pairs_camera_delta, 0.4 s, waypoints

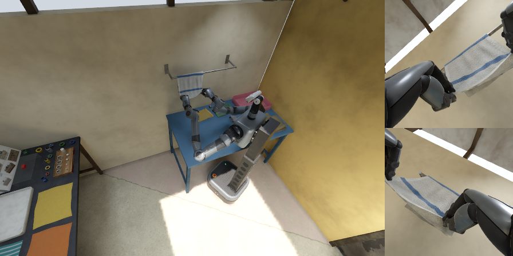R 95 -342 1618, -59 -20 78, -28 -86 -43, 0, tips 15 36 123, 23 43 122, 6 48 125, -13 47 121. L -76 -276 1546, -33 -33 89, 13 91 39, 0, tips 17 -28 122, 23 -42 121, 6 -40 120, -13 -48 121. Base. Camera 1469, 5 -66 -75

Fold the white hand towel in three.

R: position x=+2 y=+1 z=-10 rotation rx=-2.2 ry=+1.5 rz=-1.4 thumb thumb_x=+7 thumb_y=+40 thumb_z=-22 index index_x=-2 index_y=-18 index_z=-10 middle middle_x=+0 middle_y=-14 middle_z=-8 ring ring_x=+0 ring_y=+0 ring_z=+0 | L: position x=+3 y=+2 z=-10 rotation rx=-3.3 ry=+0.4 rz=-1.1 thumb thumb_x=+5 thumb_y=-34 thumb_z=-15 index index_x=-1 index_y=+16 index_z=-10 middle middle_x=+0 middle_y=+3 middle_z=-2 ring ring_x=-1 ring_y=+0 ring_z=+0 | base forward=+0 left=+0 turn_left=-0.1
